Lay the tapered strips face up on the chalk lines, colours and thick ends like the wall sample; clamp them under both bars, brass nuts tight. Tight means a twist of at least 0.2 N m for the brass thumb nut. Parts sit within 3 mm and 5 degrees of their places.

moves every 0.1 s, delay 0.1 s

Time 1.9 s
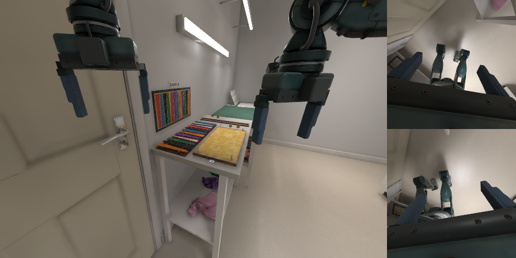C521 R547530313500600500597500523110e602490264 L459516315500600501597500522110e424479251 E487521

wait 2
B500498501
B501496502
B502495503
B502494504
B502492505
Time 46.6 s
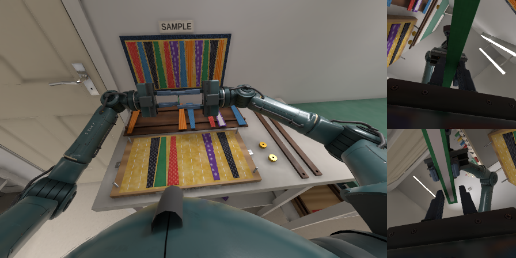C545 R486557339400500490504591459031e601564299 L487560349599501510496409541024e409587278 E492545

R514501502 L488486498499500501500
R524505505502500495500 L488483496490499504500
R533509508504499489509e518479493 L493483493479498509500
R540518513509498478500 L507491490468496514500
R545526519513497468500 L519500489459493518500
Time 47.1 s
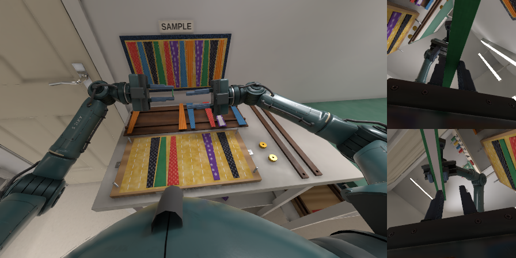C545 R498560342401513490516592463039e608556296 L483553347599513511504420559024e400577280 E492545

R550530522514496463500 L525505489456488519500e490456519
R553531523514495461500 L526506488456484520500
R554531523513494460500 L524506488457480520500
R555530523513492459500 L524506488459476520500
R555528523511490460500e488478513 L524506488462473521500
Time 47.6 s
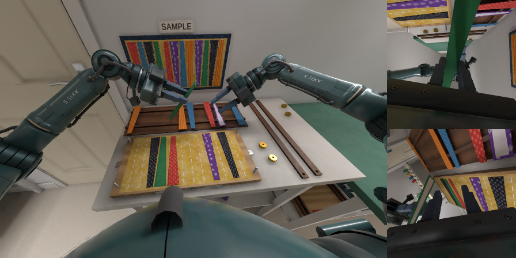C545 R526576354435576493576564489040e608541299 L496555341582556510496488599024e401554292 E492545

R555527523510489460500e484480513 L524505488464469522500e515475513
R553525522508489461500 L524504488466465522500e537458522
R542518517505492469500 L526506488468461524500
R526510510503495481500 L526509487472457525500
R512506505502496490500 L526525485477453526500
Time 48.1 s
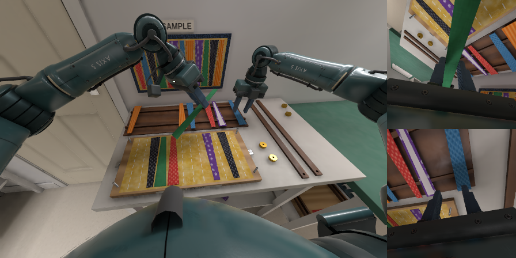C545 R552587364492600499599508509040e602534304 L508558335550586506440530574024e417535301 E492545

L524543486482452526500
L522554488489456523500
L518557491494463520500
L510543494497478512500
L504527497499491504500
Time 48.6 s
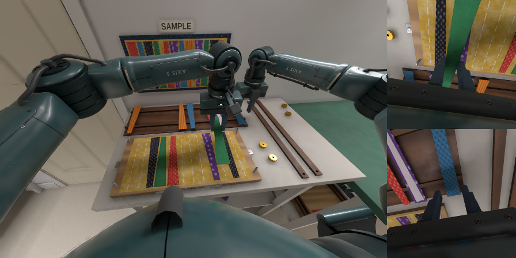C545 R555588365501600501599499512040e600534305 L521580328504600501400504497024e447529304 E492545

L500512500
hold
L500500500500500500500
hold
R500501500 L500500500
R500508505 L500506500
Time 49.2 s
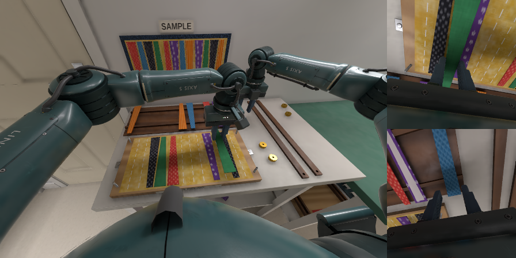C545 R555588365500600501599499512040e600534305 L522588327500600500401500489024e450532304 E492545

R499517511500501500500 L501512500500501500500
R498525516 L501519500
R499527518 L500522500500501500500
R499519512 L500516500500501500500
R499508505500500500488 L500508500500501500510
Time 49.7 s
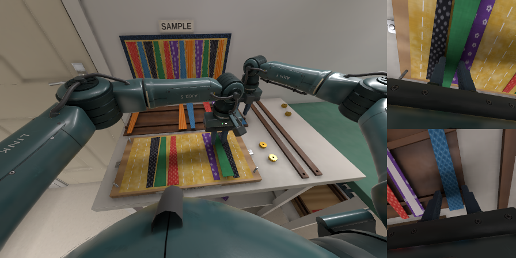C545 R554598371500600500599500511040e595538308 L522595327500600500400500490024e451536304 E492545

L500502500500500500505
L500500500500500500500
hold
hold
R500500500500500500496 L500495500
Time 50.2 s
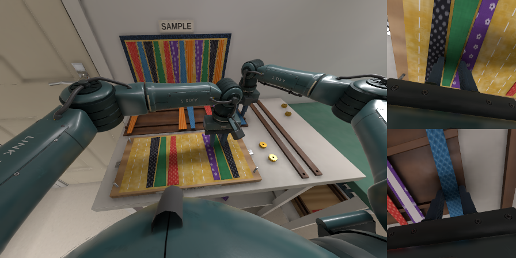C545 R554600373500600500599500511030e594539309 L522597327500600500400500491029e451537304 E492545

R500499500 L499490500500502500500
R500495500 L487482504500513500500
R499488499 L471477508500528500504
R494478493 L455482512500542500500
R486472484 L446491514499552500500
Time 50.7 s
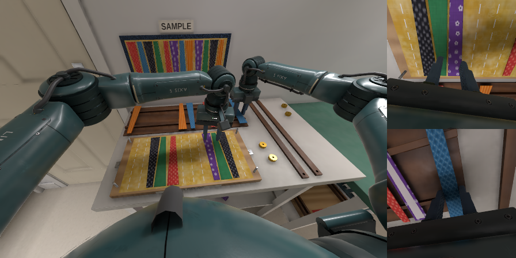C545 R553595372500600500599500511030e595537309 L510588331500600501404500529033e440532304 E492545

R475478471 L442497516499557500500
R466489460e507492495 L443499516500557500500
R462496454e504494497 L444500515500556500500
R460499452e498496501 L444501515500556500500
R459500453 L445501515500556500500
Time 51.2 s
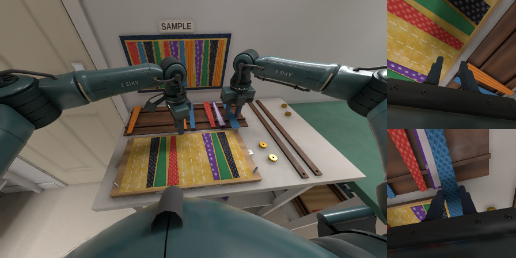C545 R537588353500600501599499511030e597533307 L483587338500600500467500595033e420533302 E492545

R460501453 L445500515501555500500
R461501454 L445500515501554500500
R461501455 L447500515500553501500
R461500455 L447500515500553501500
R463500456 L449500514500552500500
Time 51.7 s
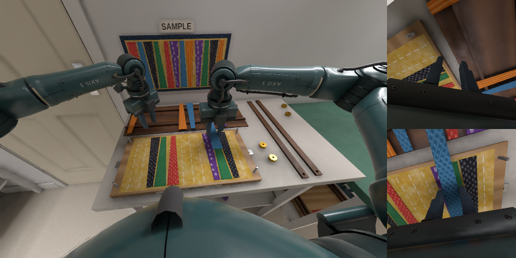C545 R514588326500600501599500511030e588532312 L450587347500600501570500571033e399535292 E492545

R464500457 L450500513500550500500
R467500461 L458500511500542501500
R472500467e470494508 L468500509500533501500
R483500480e482497505 L483500505500519501500
R493500492e493499502 L495499502
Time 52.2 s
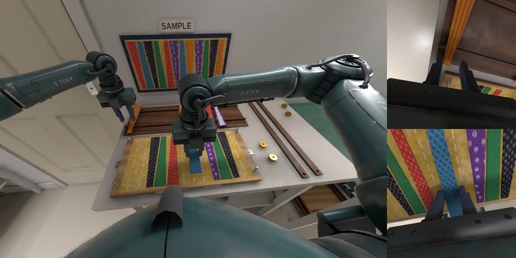C545 R498588308500600500599500512030e575530317 L431587353500600500599500513033e393535288 E492545

R499500498 L500500500501501500500
hold
hold
hold
R500508500 L500509507
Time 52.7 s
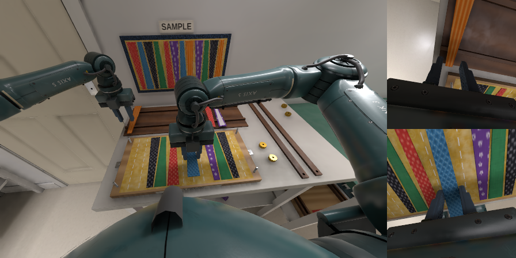C545 R497588307499600500599501511030e573530317 L430588353500600501599500511033e392536287 E492545

R500515500 L499519513
R500522500 L498525517
R501523500 L498526517
R501517500 L499517512
R500508500500500500510 L500507505500499500489
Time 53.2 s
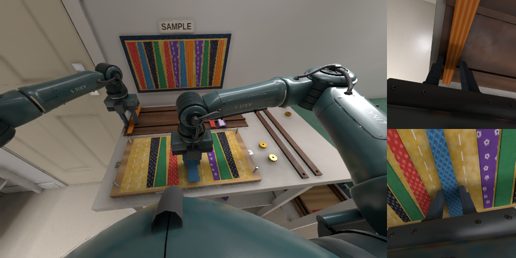C545 R498598307499600500599501511030e572535318 L429598360500600500599500511033e397540291 E492545

R500503500500500500506
L500500500500500500500
L500500500500501500495
hold
hold
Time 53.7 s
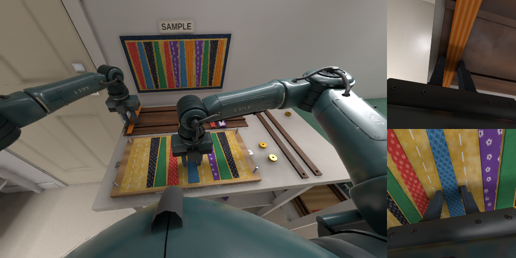C545 R498599307499600500599501511036e572536318 L429599361500600500599500511024e399541292 E492545

R500499500
R500494500
R501488502 L500499500
R506480509 L500494500
R513475518500500500503 L502487499
R523481533 L509478494
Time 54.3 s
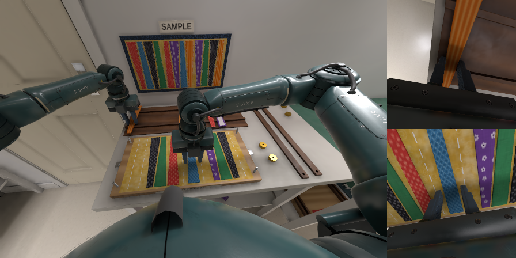C545 R499594308499600500599501511036e574534317 L429598360500600500599500511024e399541292 E492545

R532491546 L518472487
R537497552 L534479478
R538499553501500500500 L547490469
R538500554 L553497464
R537501552e514499493 L554499464e510495506
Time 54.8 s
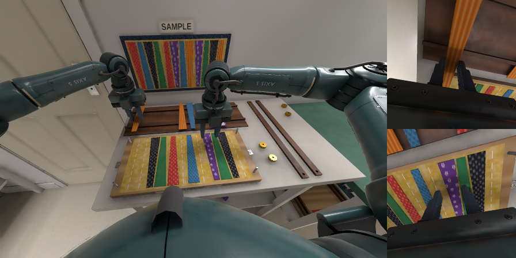C545 R516588332499600500599501511039e589533312 L443588351500600501599500511024e398536291 E492545

R533501546 L555500464
R527500538 L555500463
R516500524 L555500463
R507500510 L554500463
L554500463
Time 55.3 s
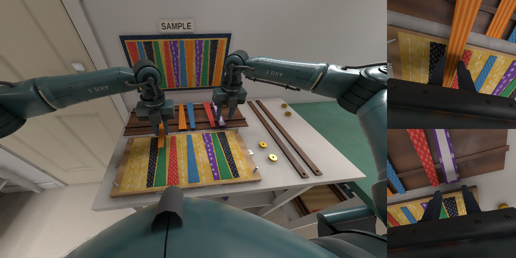C545 R532588354500600500599500511039e593533309 L473587331500600501599500511024e406534296 E492545

R500500500 L553500464
L551500466
L547500468500500500500
L534500477
L519500488
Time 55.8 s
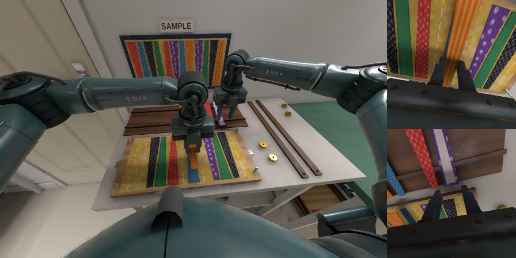C545 R532588355500600501599500511039e593533310 L503587311499600501599500511024e429533304 E492545

L508500495
hold
hold
hold
R500510505 L499507501
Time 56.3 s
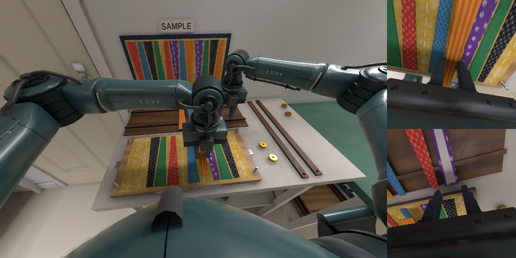C545 R532588355500600501599500511039e593533310 L506587308500600501599500511024e431534304 E492545

R499520509 L499514501
R499527511500499500500 L499520501499499500500
R499528511 L499522500
R499519508 L500515500
R500507504500500500493 L500507500500500500510
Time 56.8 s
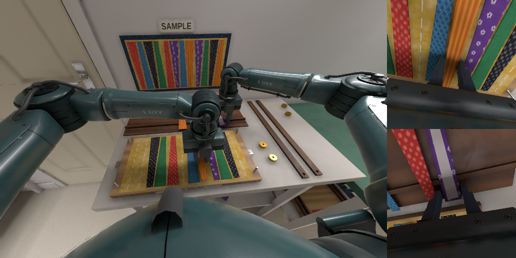C545 R532600359500600501599500512039e590538311 L506596309500600500599500512024e431538304 E492545

L500502500501500500505
hold
R500500500500500500496 L500500500500500500500
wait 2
L500499500
L500495500
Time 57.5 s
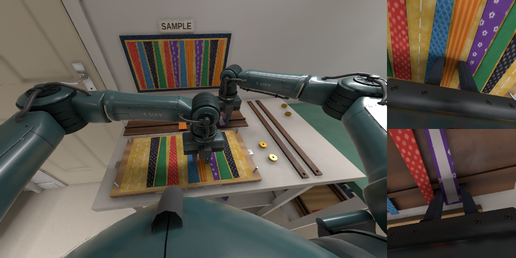C545 R532601360500600501599500512033e589538312 L506597309500600500599500512029e431539304 E492545

R500499500 L499488501500499498500
R499493500 L496477508501498492500
R498485499500500502500 L491469516501495482512
R490472496499502508500 L485467528501492468500
R480461492497505517500 L479469538500489456500
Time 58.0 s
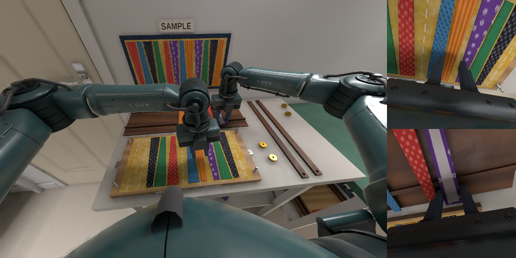C545 R531597360499600501599501512033e590537311 L504588312514599502598486516033e422537302 E492545

R464459484494509532500 L474469544498488450500
R449461477490512546500e528515483 L471468546497489448500
R443461475486513553500 L469466547495491447500
R442459474483512555500 L467466547494492447500
R445458474481509554500 L470471541494494455500
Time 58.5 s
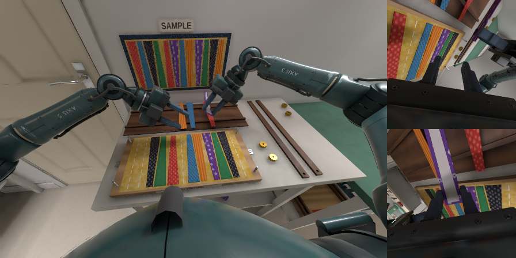C545 R510576351438578493578562491033e600541305 L490569335586551507546418534041e390560281 E492545

R450459476480507552500 L477478531495497465500
R462467482483505542500 L487487517497499479500
R476479489489503528500 L496496506498500492500
R488489494494501515500
R496497498 L501500500500500499500
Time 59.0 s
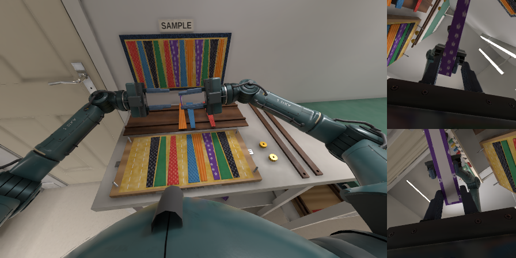C545 R487557340401505490509591461033e600565299 L479559348599501511497409542041e395576276 E492545

hold
R499500500500500501500 L500500500
hold
R500500500500500500500
L501500500
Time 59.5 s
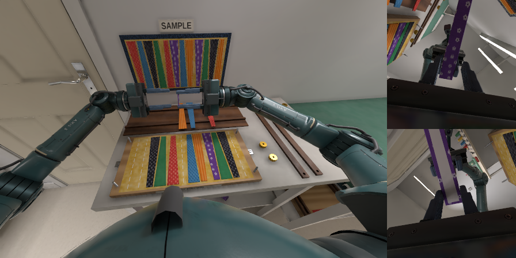C545 R486556339400500490504591459033e599568299 L479559349599500511496409542041e395577276 E492545

L506500500
R500501500 L512500501
L517500501
L518501501
L513501501e504497505
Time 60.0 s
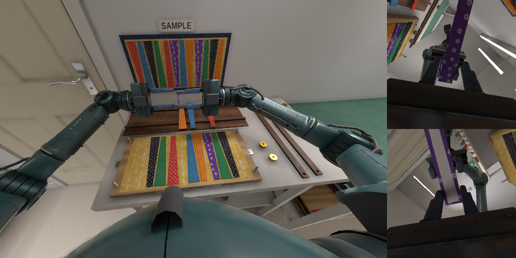C545 R486556339400500490504591459033e599568299 L484559349599500511496409542041e397577278 E492545

L505500501500500500487e501496502
hold
hold
hold
L500500500500500500496
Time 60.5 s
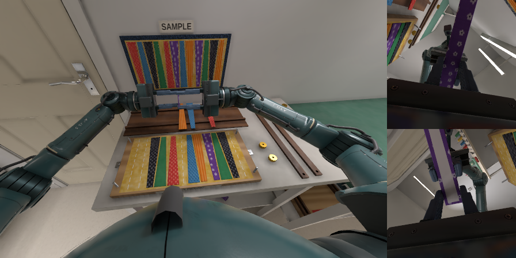C545 R486557339400500490504591459033e599568298 L487560349599500510496409542031e398577279 E492545

hold
hold
hold
hold
hold
R500500500500500500510
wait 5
R501500500 L500499500
R506500501 L494494499
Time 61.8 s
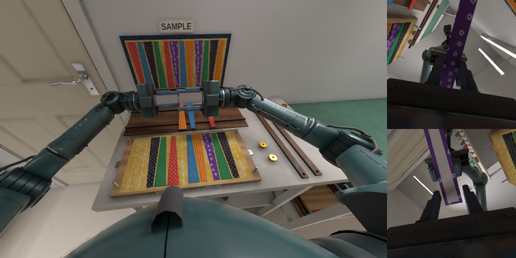C545 R486557339400500490504591459043e599568298 L487560349599500510496409542030e398577279 E492545

R513500502500500499500 L488487498499500501500
R520504504502500494500 L484483496491500504500
R525510507505499488490 L484482493480499508500
R525521513510498475500e511464506 L493490489468496514500
R524532519515496461500e502454515 L502500487458493519500
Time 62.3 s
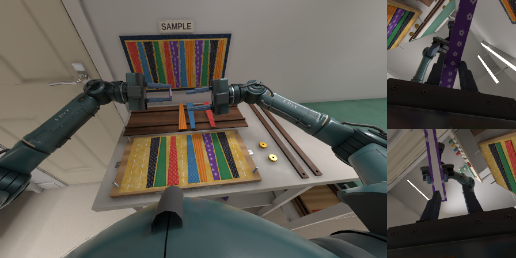C545 R495560342402514490517592464038e604564296 L481553347599512511503420560030e392569278 E492545

R526536523517494455500e490456520 L506505486455488520500
R528537524517493453500e480460523 L506506486456484521500
R530535525516491452500e472463524 L506506487458480521500
R531533525514489452500e464468525 L506506487459476521500
R529529523511489455500e460473522 L505505486462473520500e505472506
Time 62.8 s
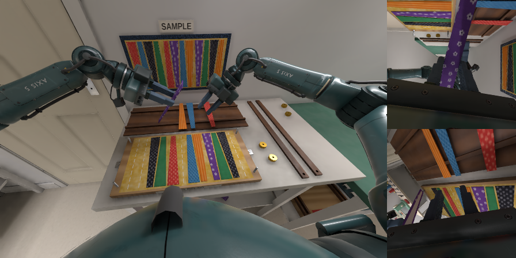C545 R510579354448585495586552495033e597542307 L484555340582556510496489599030e386543282 E492545

R525524518508490462500 L505504486464469521500e517455511
R518517513505492471500 L505505486466465522500e523446511
R511509507502495483500 L505505486469460524500
R503504503501498493500 L505511484472457525500
L504525484477453526500
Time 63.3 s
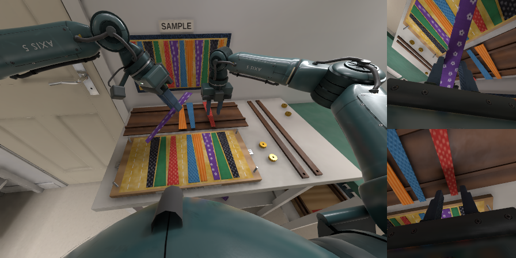C545 R521588362500600501599500511033e581532315 L486558332546589506432531566030e397518287 E492545

L504543484482452527500
L503554486488457524500
R500501500 L502556490494465519500
L501542493497478511500
L501525497499491504500
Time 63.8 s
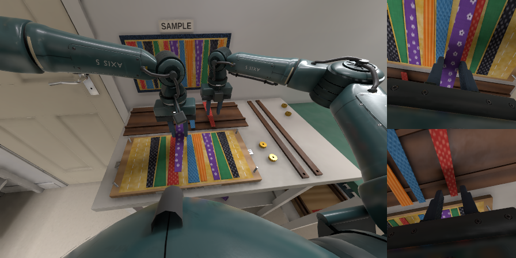C545 R521588362500600501599499512033e580532315 L488585324500600500400500491030e421508296 E492545

L500510500e504501502
L500503499500500500500
hold
hold
R499509505 L500507500
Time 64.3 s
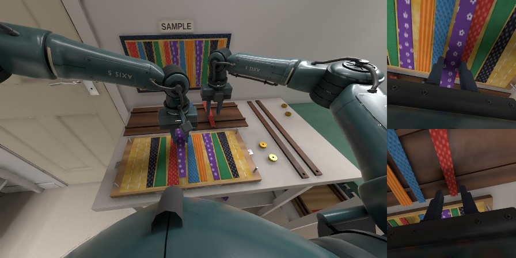C545 R521589362500600501599499512033e580532315 L488587324500600501401500489030e423509297 E492545

R499519511 L501514500
R498526516 L501520500
R498526516 L500521500
R498517511 L500515499
R499507504500499500488 L500507499500500500510
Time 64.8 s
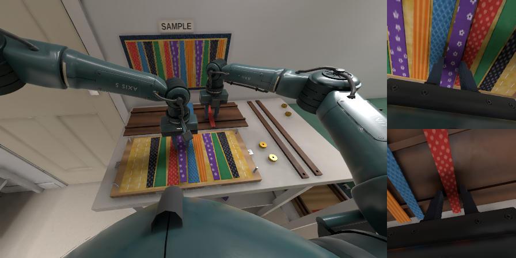C545 R520599368501600501599499512033e576537317 L488596324500600500401500489030e424512298 E492545

R500501501 L501502499500500500506
hold
hold
L500499500
R500500500500501500496 L500495500
R500499500 L497489500500503500500
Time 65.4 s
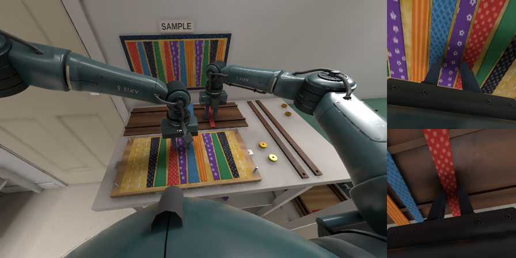C545 R520600369500600501599499513024e574538317 L489597324500600500401500489036e424513299 E492545

R500494500 L483480500500514500500
R499487498 L466474500500527500500
R492477492 L450479500500540500500
R484471485 L440488499500549500500
R471479474 L437493499500552500500e448508471
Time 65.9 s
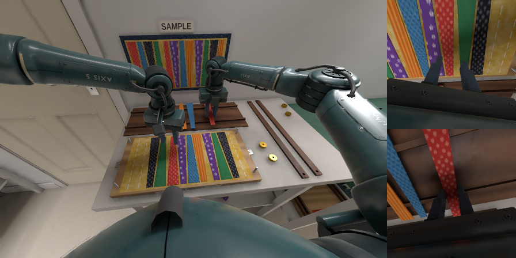C545 R519595368500600501599500512024e575536317 L475587324500600501404500527036e410511293 E492545

R461490463 L438495499500552500500e453508468
R456497459 L438496499500552500500
R456499459 L439496499500551500500e460521467
R457500459 L440496499500550501500e465523467
R458500459 L441497499500549501500e472516467
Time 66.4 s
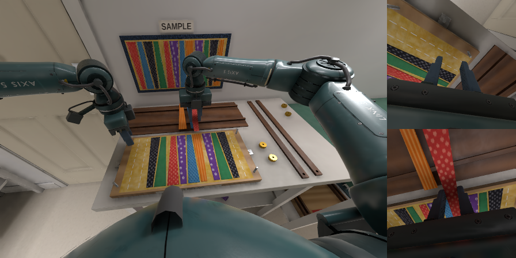C545 R496589347500600501599499512024e565532319 L438584323501600501475500597036e380520272 E492545

R457500459 L441496499500550501500e477510467
R457500459 L441496499500550501500e481510469
R457500460 L442496499500549501500e484510471
R458500460 L443496498500549500500e488508475
R458500460 L446496499500547500500e491506479
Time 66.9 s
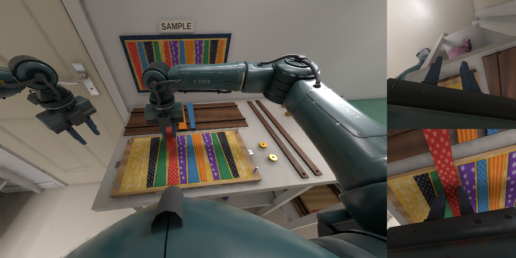C545 R475588327500600501599500512024e550531319 L409582323500600500555500584036e371525258 E492545

R456500458 L455497499500539501500e494505485
R456500458499500501500 L467498499500528501500e496503489
R464500465 L483499500500515501500
R473500474 L494499501
R485500486
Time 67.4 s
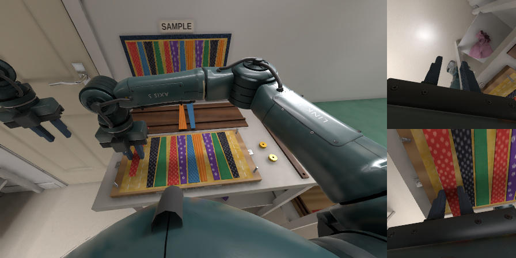C545 R452588305499600500599501512024e528531315 L388581322500600500593500537036e368527250 E492545

R494500495 L501500500500500500500
hold
hold
hold
R501507500
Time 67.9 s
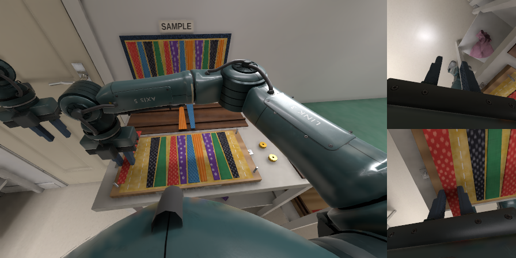C545 R448588302499600500599501512024e523531313 L388580322500600500593500537036e368527250 E492545

R501515500
R501521500501499500500
R500523500
R500517500
R500508500500500500510
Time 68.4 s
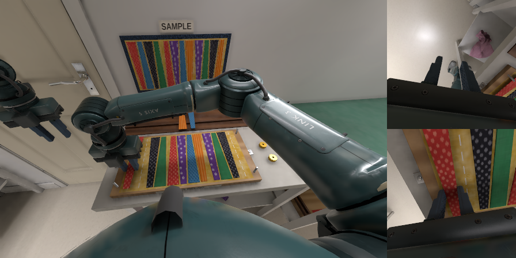C545 R448598301499600501599501513024e523535313 L388580322500600500593500537036e368527250 E492545

R500502500500500499506
R500501500
hold
hold
hold
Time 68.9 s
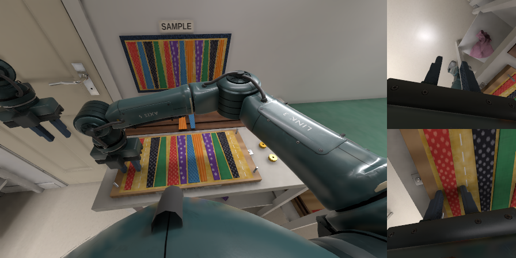C545 R448599301500600501599500513034e523536313 L388580322500600500593500537036e368527250 E492545

hold
hold
R501499500
R501494500
R501488501
R505480509
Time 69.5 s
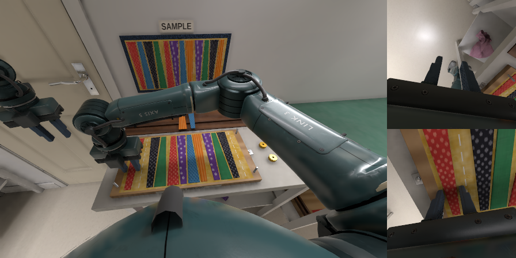C545 R449596302500600501599500513030e523535313 L388580322500600500593500537036e368527250 E492545

R512475519500500501509
R523481534
R531491546
R535497552
R536499553
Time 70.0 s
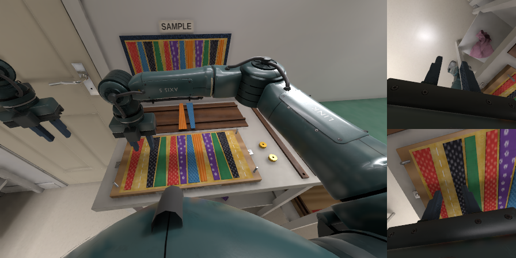C545 R460588318499600501599501513039e534531317 L388580322500600500593500537036e368527250 E492545

R537500555
R536501555
R536501554501501499500
R534500551
R527500541
